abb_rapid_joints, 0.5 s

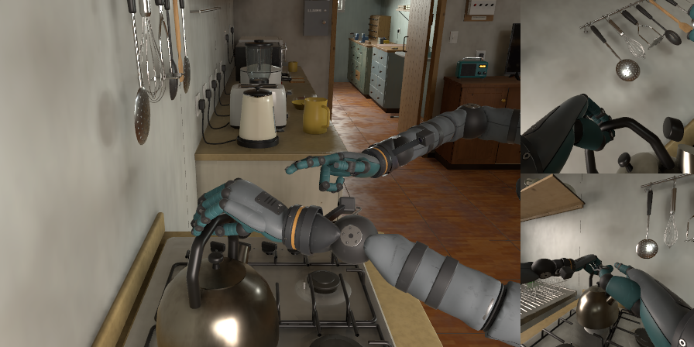R joints 91 -9 -96 77 -159 2 -73, 354 351 231, -27 77 -57, 53 62 58, 41, tips 51 86 77, 26 139 103, 4 145 110, -9 40 57, -17 35 59. L joints 124 120 -110 104 40 -14 35, 415 584 249, 76 32 -57, -53 -22 -82, 0, tips 15 -38 124, 22 -53 126, 4 -50 124, -13 -49 122, -28 -51 110. Torso joints 762. Camera -89 971 561, 67 -66 -35, -70 -71 0
T_ROB_R: MoveAbsJ [91.3,-9.3,-95.7,77.0,-159.4,2.0,-72.5], vmax, fine, tool0;
T_ROB_R: g_MoveTo 40.9;
T_ROB_R: Set_thumb [51.0,85.9,77.0];
T_ROB_R: Set_index [25.8,138.7,102.8];
T_ROB_R: Set_middle [3.9,144.9,109.8];
T_ROB_R: Set_ring [-9.4,39.9,56.7];
T_ROB_R: Set_little [-17.4,35.4,58.7];
T_ROB_L: MoveAbsJ [124.5,119.8,-110.4,104.0,39.9,-14.2,35.0], vmax, fine, tool0;
T_ROB_L: g_MoveTo 0.0;
T_ROB_L: Set_thumb [14.9,-38.4,123.8];
T_ROB_L: Set_index [21.6,-53.2,126.5];
T_ROB_L: Set_middle [4.1,-50.0,123.7];
T_ROB_L: Set_ring [-12.7,-49.1,122.5];
T_ROB_L: Set_little [-28.2,-50.7,109.8];
Set_torso [761.7];

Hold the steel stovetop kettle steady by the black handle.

T_ROB_R: MoveAbsJ [91.2,-8.9,-95.4,77.7,-159.5,2.3,-72.7], vmax, fine, tool0;
T_ROB_R: g_MoveTo 40.5;
T_ROB_R: Set_thumb [50.9,86.9,77.0];
T_ROB_R: Set_index [25.8,139.0,102.3];
T_ROB_R: Set_ring [-10.3,37.5,59.0];
T_ROB_R: Set_little [-18.5,37.5,55.5];
T_ROB_L: MoveAbsJ [92.8,117.8,-91.6,101.7,56.1,1.1,32.7], vmax, fine, tool0;
T_ROB_L: g_MoveTo 0.3;
T_ROB_L: Set_thumb [20.0,-71.5,105.5];
T_ROB_L: Set_index [18.9,-28.1,114.7];
T_ROB_L: Set_middle [4.3,-42.8,120.5];
T_ROB_L: Set_ring [-11.7,-43.1,119.5];
T_ROB_L: Set_little [-27.2,-47.7,108.9];
